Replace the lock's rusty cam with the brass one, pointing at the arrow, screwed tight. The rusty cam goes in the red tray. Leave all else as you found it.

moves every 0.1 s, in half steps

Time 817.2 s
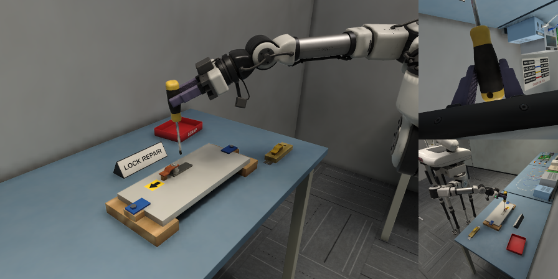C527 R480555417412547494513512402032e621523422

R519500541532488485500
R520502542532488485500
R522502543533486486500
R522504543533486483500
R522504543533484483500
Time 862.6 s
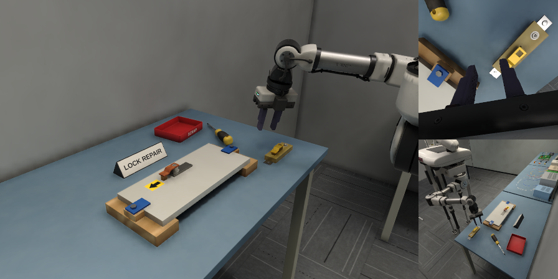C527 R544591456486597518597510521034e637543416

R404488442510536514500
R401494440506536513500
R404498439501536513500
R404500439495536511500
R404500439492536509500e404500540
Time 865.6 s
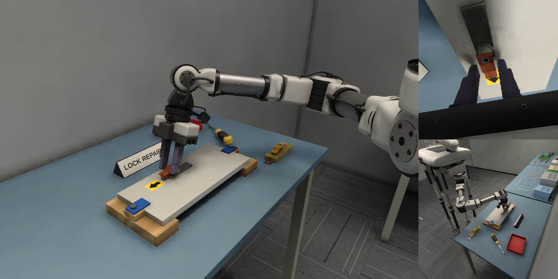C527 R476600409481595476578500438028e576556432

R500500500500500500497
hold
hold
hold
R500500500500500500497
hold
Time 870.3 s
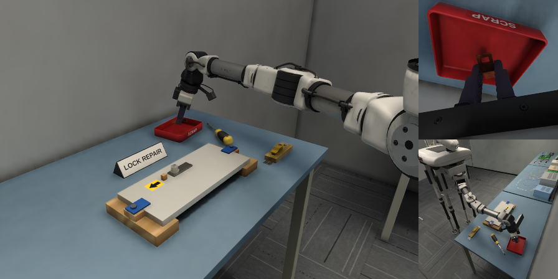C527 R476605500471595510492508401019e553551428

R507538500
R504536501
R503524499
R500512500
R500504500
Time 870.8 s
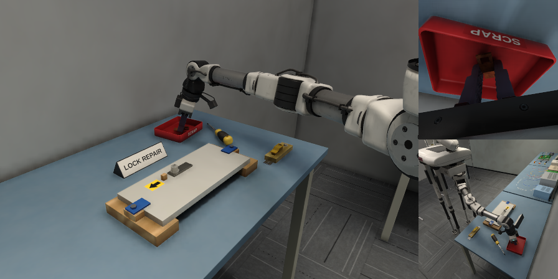C527 R477613500471595510492508401019e555554428

hold
hold
R500498500500500500512
hold
hold
hold
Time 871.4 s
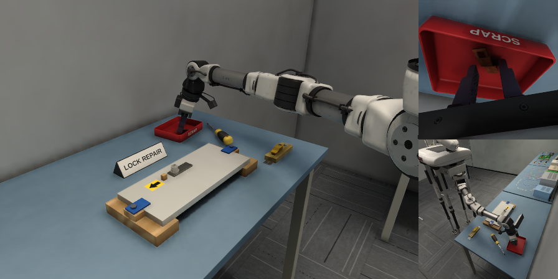C527 R477613500471595510492508401031e555554428

hold
hold
R500488500
R500470500
R507444497504498498500
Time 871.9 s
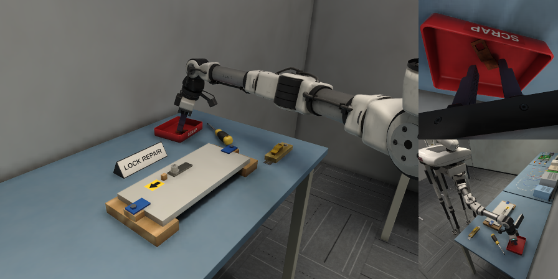C527 R477610500471595510492508401031e555553428

R514426493506496494500
R537424484512490489500
R559436472520484484505
R579458464524478482500
R585472458524476482500
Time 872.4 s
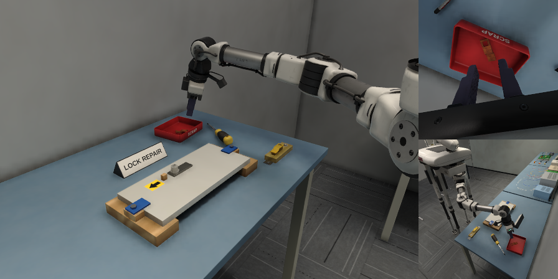C527 R488593495479596520505522403033e574545433

R590484454521474483500
R592488451517472485500e613492495
R596496448514470485500
R597500447510468488500
R597502447506466487500
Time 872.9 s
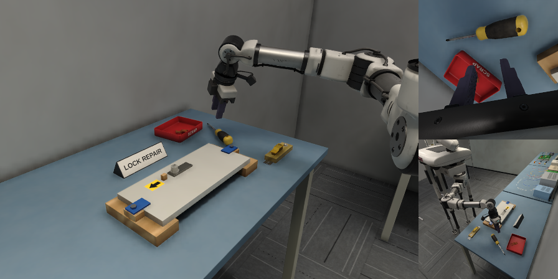C527 R511589482484594532532535412036e604542431

R598504445502468487500
R597506444497468486500
R597506444493468486500
R594510445485468486500
R588514446482470483500e564506465
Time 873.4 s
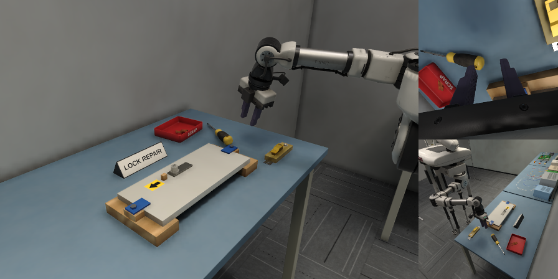C527 R536590468487596525559528425036e628540422

R581522450478472483500
R573528455476474482500
R563540462475478483500
R551548469477484485500
R532546480483490489500
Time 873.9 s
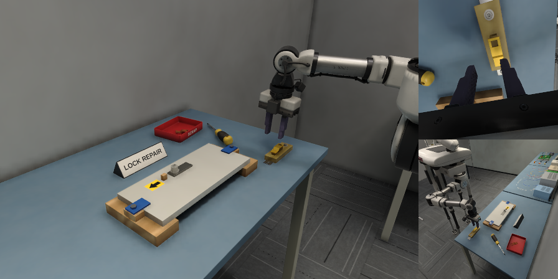C527 R554599457497600504577504436036e637543417

R514534490
R505518496497498498500
hold
hold
R499500502
R499502502500500500497
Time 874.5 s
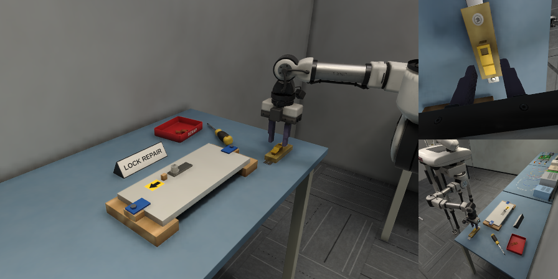C527 R556603456500600500578500438036e637545417

R497506501
R498510499502502501500
R500518500
R500524500500502500497
R500522500
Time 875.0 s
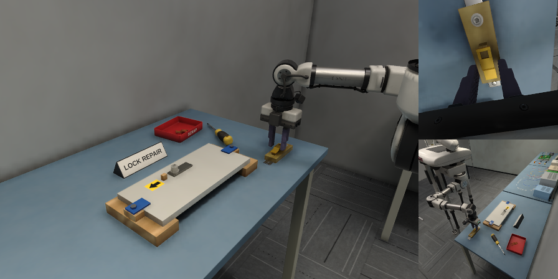C527 R556607455500600500578500437030e637546417

R499516502500500500496
R499508502
R500504500
hold
R500500500500500500497
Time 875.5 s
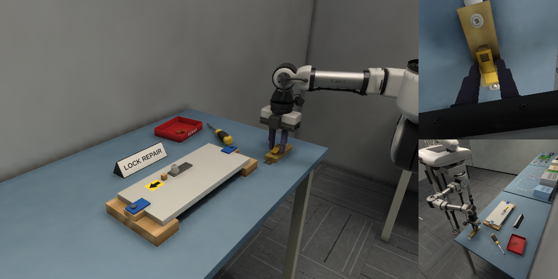C527 R556609456500600500578500437022e637547417

hold
R500500500500500500497
hold
R500500500500500500497
hold
R500500500500500500497
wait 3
R500492500
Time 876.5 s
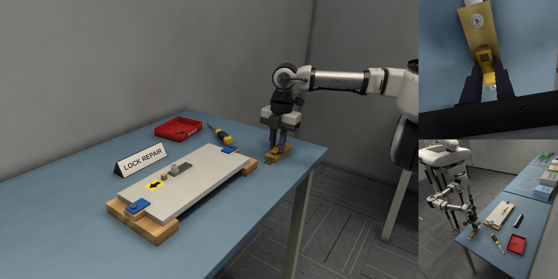C527 R556609456500600500578500437019e637547417

R498484499
R495468497502500501500
R486456493503500502500
R464442481511500509500
R439438469517498514500
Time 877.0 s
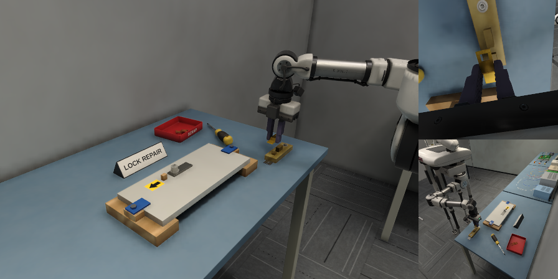C527 R550598453496600506577507437019e637543417

R419448459520498518500e483490511
R409462452518500517500e470500521
R404476449516500515500e456496526
R403482448514498512500e445492533
R405490444511498509500
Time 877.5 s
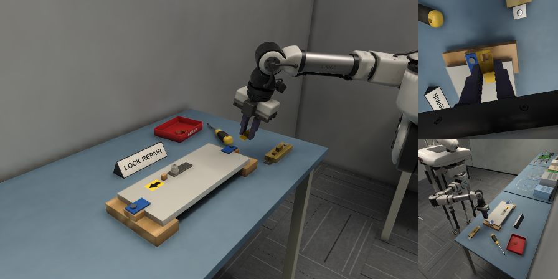C527 R526590441483596520576526440019e627541422

R405494444507500507500
R405502444
R405500444502500501500
R408500444498498499500
R408498444497498498500
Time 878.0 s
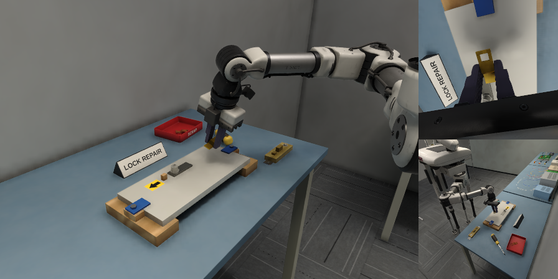C527 R502590426482596522576528441019e603538431

R409500442492500494500
R407500441489500491500
R408502439484500487500e374504498
R411504439481500485500
R418512443479500484500
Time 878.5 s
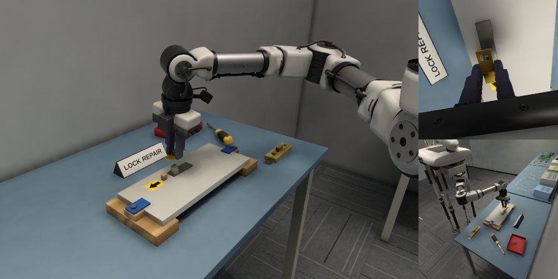C527 R478590410493599509578511438019e571537432

R429520451479500484500
R453526466486500488500
R478526483493500496500
R493516496498500499500
hold
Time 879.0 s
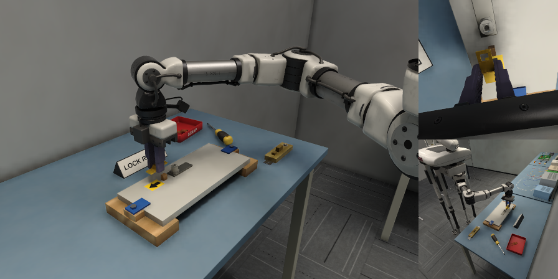C527 R469596404500600501578500438019e556540429

R500500500
hold
hold
R507500504
R515500510
R525502517
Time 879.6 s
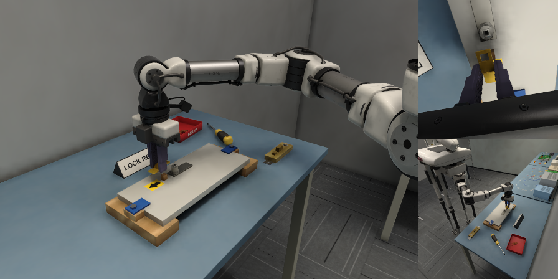C527 R471596406500600501578500438019e557540429

R530504520
R527510518
R518516512
R508516506
R502514501
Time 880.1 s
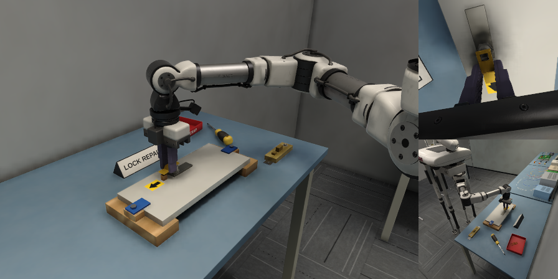C527 R476599409500600501578500438019e563542431

R500510500
R500508500
hold
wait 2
R500500500500498500511
hold
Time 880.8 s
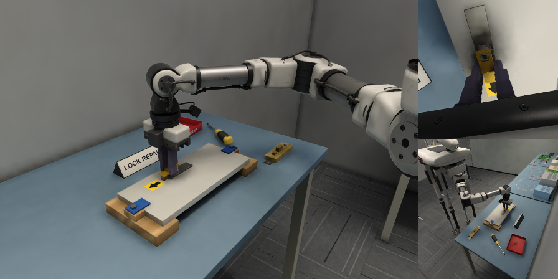C527 R476600409500600501579500438019e563542431

hold
hold
hold
hold
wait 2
R500486500
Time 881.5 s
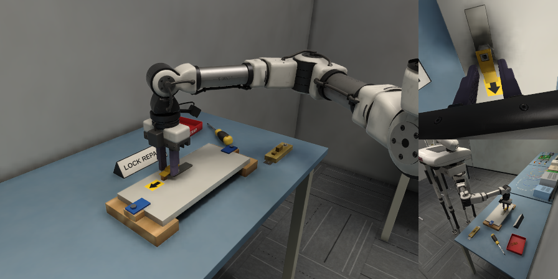C527 R476600409500600501579500439030e563542431

R503472502
R521456516507492504500
R543452533515484510500
R565462550521478512500e590482512
R577480558522472510500
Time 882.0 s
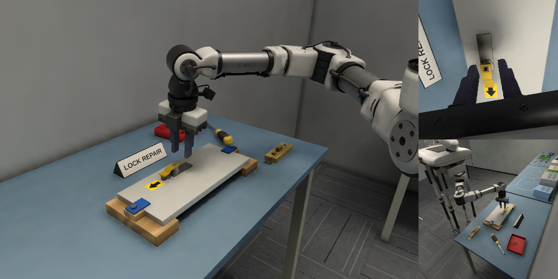C527 R484591415494599510584510447030e575537432

R585494563522468507500
R590498567520468506497
R595500567518468502500
R595500567516466498500
R596500565512466496497
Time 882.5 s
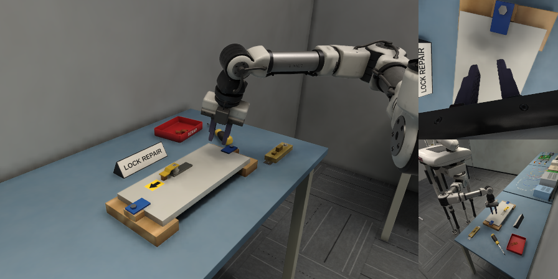C527 R510590434484596524596521480026e606537430

R596500565509468494497
R596500565506468492497
R597500564502466489497e587510459
R598502562500466488497
R598504562497466486497
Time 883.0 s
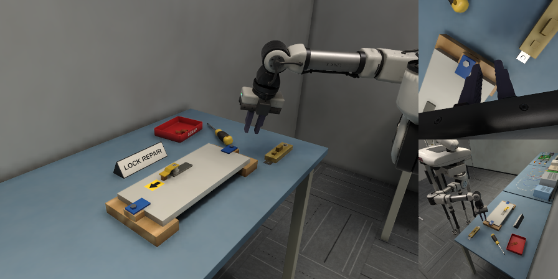C527 R533590449484596523599515507020e631539420

R596508561492466483497
R596514561489468481497
R594524557484468480500
R588534551482470481500
R573550541482476483500
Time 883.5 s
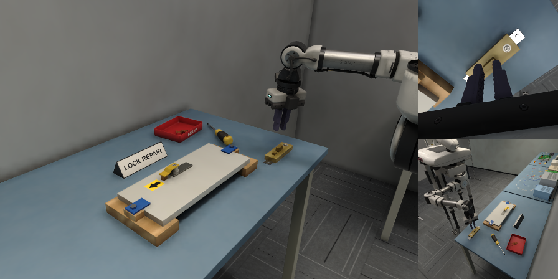C527 R560596465496600506593502536015e639539414

R556564532484482487500
R531558518491488492500
R512542508
R502520501
hold
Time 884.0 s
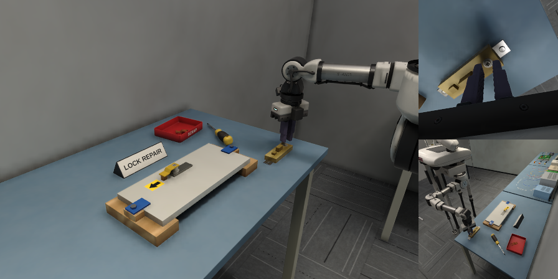C527 R566607468500600500590500543015e639544415

hold
hold
R500504500
R500510500
R500516500
R500516500
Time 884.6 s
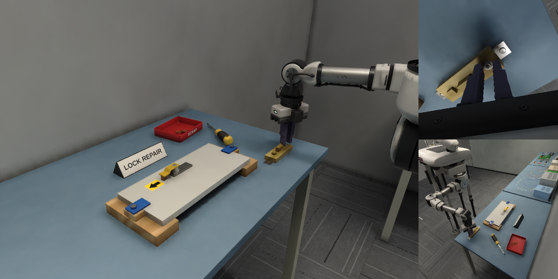C527 R566609468500600500590500543015e639545415

R500514500
R500510500
R500506500
hold
R500502500500500500497
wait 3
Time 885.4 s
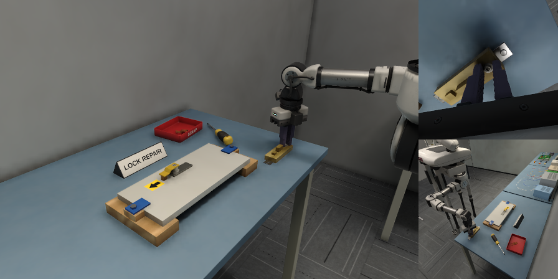C527 R566611468500600500590500543014e639546415

hold
R500502500500500500497
hold
hold
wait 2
R500494500
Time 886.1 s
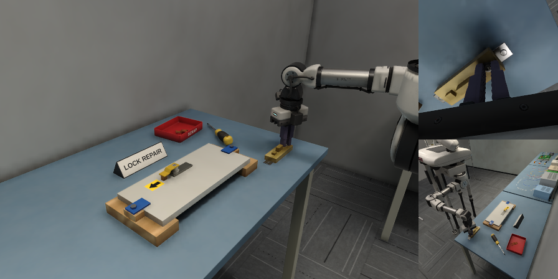C527 R566611468500600500590500543010e639546415

R498484499
R497466498e500492500
R490448493503496502500
R466434482510490507500
R442428469519482510500
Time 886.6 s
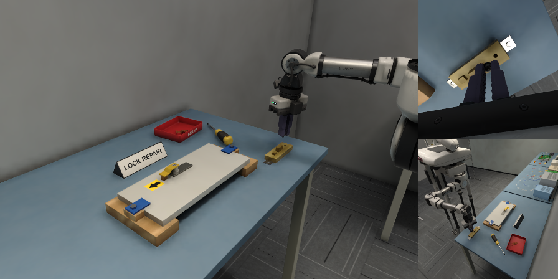C527 R561599465497600505588500547010e639542415

R422438458523476513500
R413452450524472511500
R407466446521472509500
R402476442520470506500
R402486442515470503500
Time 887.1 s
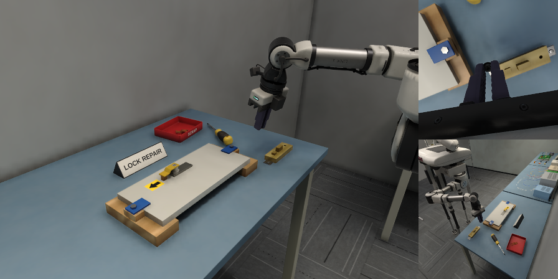C527 R540589454487597522576496565010e635537418

R403492441513470499500
R404496439508470496500e423490540
R403498436506470494500
R404500439503472492500
R405502437500472488500
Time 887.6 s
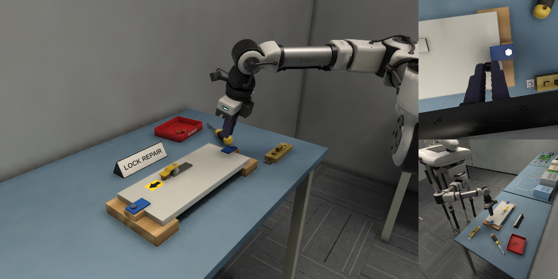C527 R512588436485596524554487584010e614533427

R405500437496470488500
R406500436490470486500
R409502435487470484500
R410502436482470483500
R420504443479474484500e390514499
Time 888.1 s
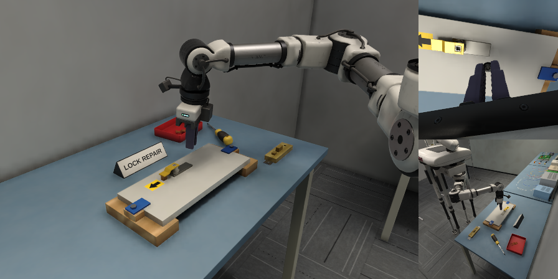C527 R488588419493599510527492596010e583530432

R435506450480478487500e405520495
R457510464485484490500
R475512479490490493500
R488508492
R497504498
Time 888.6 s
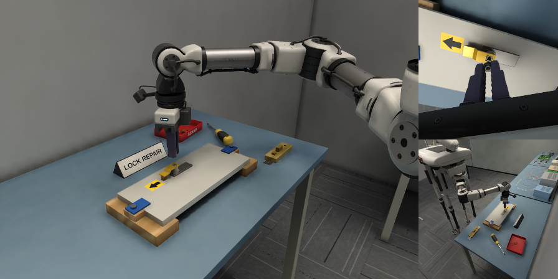C527 R479590413500600500517500599010e567534431

hold
hold
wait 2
R499504502
R499510502
R499518502
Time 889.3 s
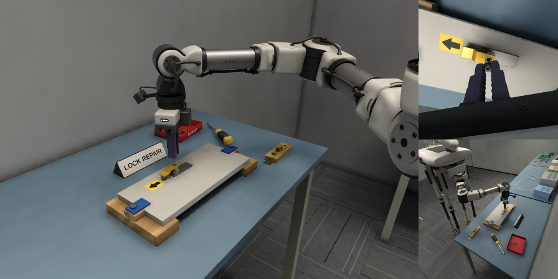C527 R479591413500600500517500599010e568535431

R500522500
R500522500
R500518500
R502514501
R500508500
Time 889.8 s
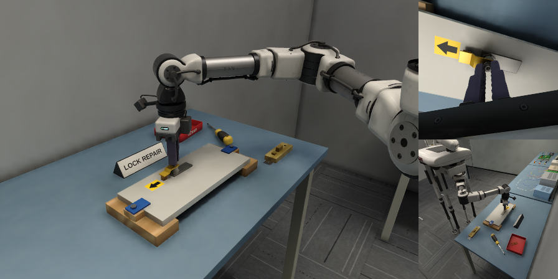C527 R479596413500600500517500599010e568537431

R500506500
hold
hold
R498502499500532500500
R498502499500566500500
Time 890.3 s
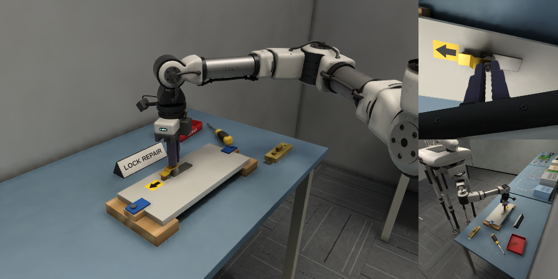C527 R480597413500600500531500595010e568537431

R500502500499592502500
R500502500499608502500
R500502500500616500500
R500502500500616500500
R500502500500616500500
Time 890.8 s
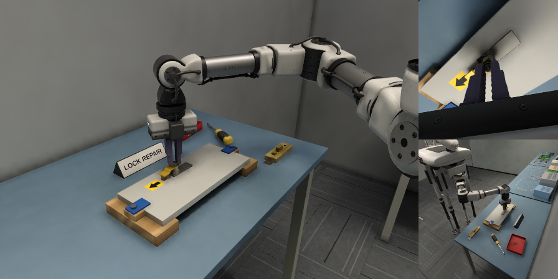C527 R479597413500600500596500528010e568534431

R500502500499616502500
R500500500499616502500e503492499
R500500500500616500500
R500500500500618500500
R500500500500616500500
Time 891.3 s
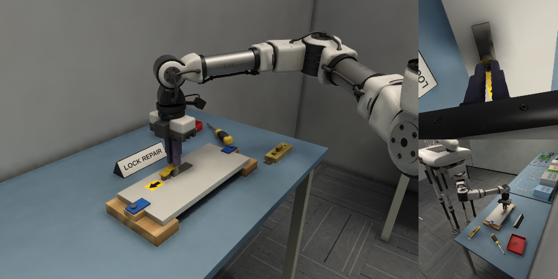C527 R479597413500600500572500431010e568531430

R500500500499616502500
R500500500500616500500
R500500500500616500500
R500500500500616500500e499488497
R500500500500616500500
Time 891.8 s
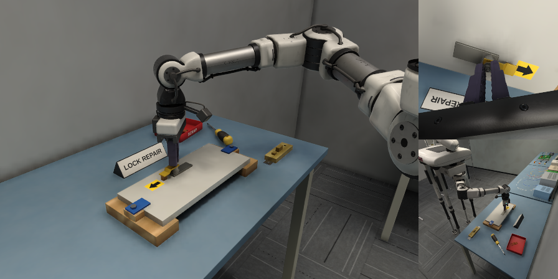C527 R479597413500600500477500403010e567527430

R500500500500616500500
R500500500500616500500
R500500500500616500500
R500500500500616500500
R500500500500616500500
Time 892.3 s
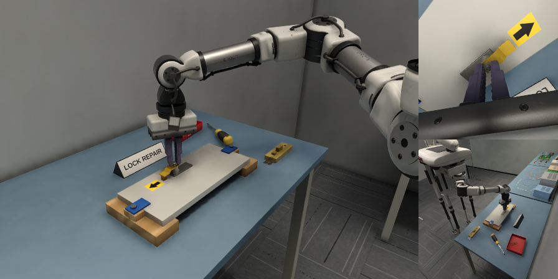C527 R479597413500600500404500470010e567522428

R500500500500616500500
R500500500500616500500
R500500500500616500500e498478492
R500500500500616500506
R500500500500602500500
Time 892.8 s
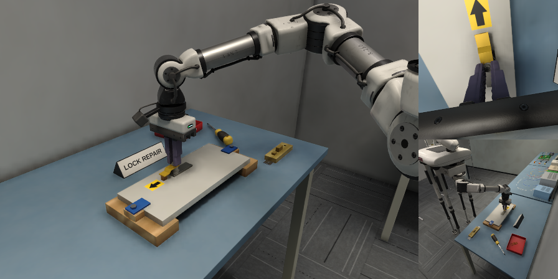C527 R479597413500600500426500567010e566516426

R500500500502582501510
R500500500500548500500
R500500500500520500500
hold
R500500500500496500500
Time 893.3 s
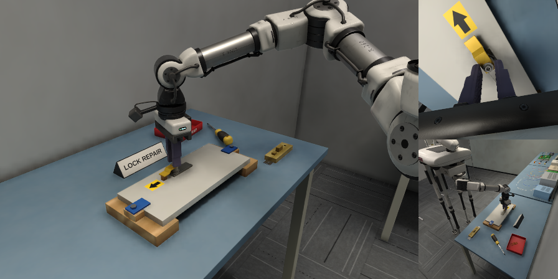C527 R479597413500600500449500586020e565513425

R500500500500474500500
R500500500500450500500
R500500500500420500500
R500498500500398500500
R502500501500386500500
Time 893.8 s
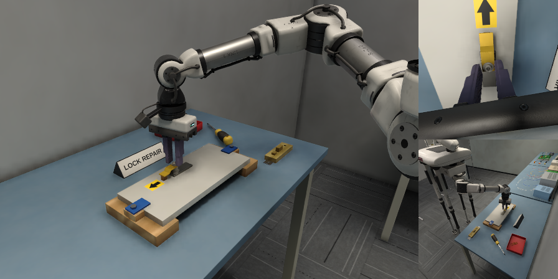C527 R479597413500600500408500539020e566516426

R500500500500384500500
R500500500500384500500
R498500499500384500500
R500502500501384498500
R500500500502384501500
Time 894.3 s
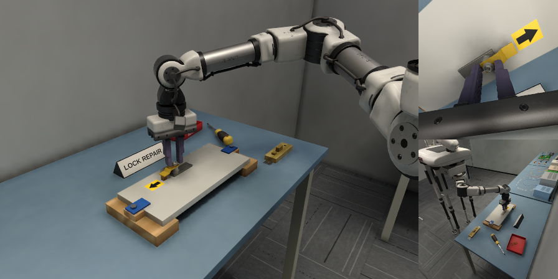C527 R479597413500600500420500440020e567523428

R500500500500384500500
R500500500500384500500
R500500500500384500500
R500500500500384500500
R500500500500384500500
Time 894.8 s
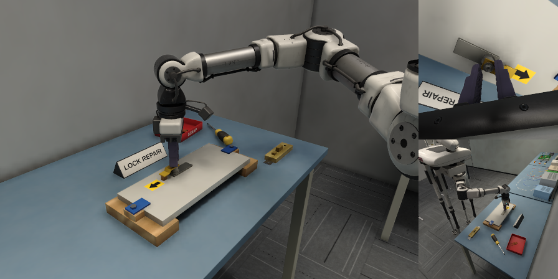C527 R479597413500600500511500401020e568528430

R500500500500384500500
R500500500500384500500
R500500500501382498500
R500500500503382499500
R500500500500384500500
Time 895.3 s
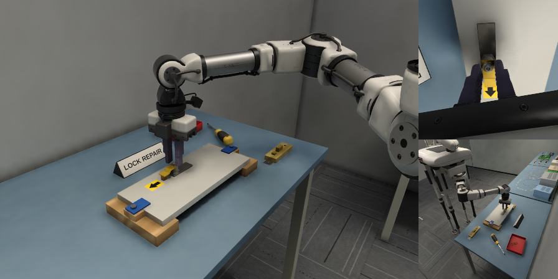C527 R479597413500600500592500460020e568532431

R500500500500384500500
R500500500500384500500
R500500500500384500500
R500500500501384498500
R500500500501384498500
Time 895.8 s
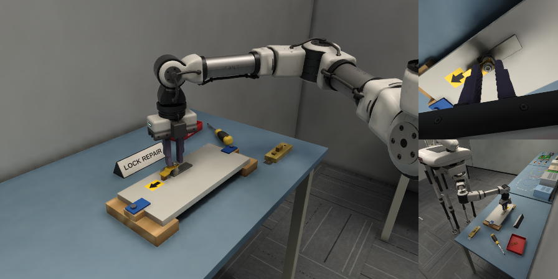C527 R479597413500600500581500559020e568535431

R500500500500384500500
R500500500500384500500
R500500500500388500497
R498500499501406498500
R500500500501430498500
